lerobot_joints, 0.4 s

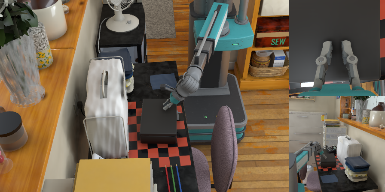R joints 19 81 106 -37 -82 -105, 665 -341 97, -7 -61 -79, -100 5 6, 14. Torso joints 501. Camera 2024 -366 1431, -73 -4 -68, -1 100 -5
{"j1.pos": 19.5, "j2.pos": 81.2, "j3.pos": 105.8, "j4.pos": -37.1, "j5.pos": -82.3, "j6.pos": -105.4, "grip.pos": 21, "t1.pos": 501.1}

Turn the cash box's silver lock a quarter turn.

{"j1.pos": 15.0, "j2.pos": 87.7, "j3.pos": 111.9, "j4.pos": -43.9, "j5.pos": -94.0, "j6.pos": -113.6, "grip.pos": 26, "t1.pos": 501.0}
